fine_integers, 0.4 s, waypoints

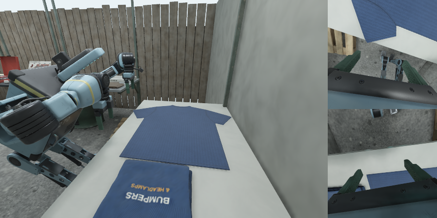R 412 -129 133, 0 0 -100, 0 100 0, 110. L 444 228 203, 0 0 -100, 0 -100 0, 110. Base. Camera 746 -764 481, -6 92 -39, 100 6 0
41210,-12873,13340,1,31411,-1,11000,44409,22760,20258,31409,34,0,11000,0,0,0

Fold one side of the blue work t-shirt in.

41232,-12930,13327,8,31417,-3,11000,44432,22698,20260,31409,33,4,11000,-1244,5364,-681
